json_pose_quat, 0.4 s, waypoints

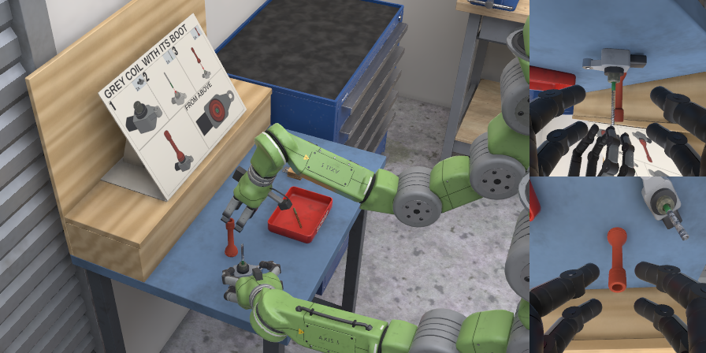R 637 -223 134, 36 -9 -93, 24 97 0, 30, tips 18 -23 146, 18 23 147, -18 23 147, -18 -23 147. L 580 -82 94, 40 -77 -50, 89 46 0, 55, tips 19 35 147, 18 -36 146, -18 -35 146, -18 35 146. Camera 315 924 1241, 17 -75 -64, -98 -22 0
{"right": {"position": [0.637, -0.223, 0.134], "rotation": [0.190, 0.120, 0.974, -0.025], "gripper": 0.030, "thumb": [0.018, -0.023, 0.146], "index": [0.018, 0.023, 0.147], "middle": [-0.018, 0.023, 0.147], "ring": [-0.018, -0.023, 0.147]}, "left": {"position": [0.580, -0.082, 0.094], "rotation": [0.426, 0.450, 0.741, -0.260], "gripper": 0.055, "thumb": [0.019, 0.035, 0.147], "index": [0.018, -0.036, 0.146], "middle": [-0.018, -0.035, 0.146], "ring": [-0.018, 0.035, 0.146]}}

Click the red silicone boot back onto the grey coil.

{"right": {"position": [0.673, -0.233, 0.090], "thumb": [0.018, -0.023, 0.147]}, "left": {"thumb": [0.018, 0.035, 0.147], "middle": [-0.018, -0.036, 0.146], "ring": [-0.018, 0.036, 0.146]}}
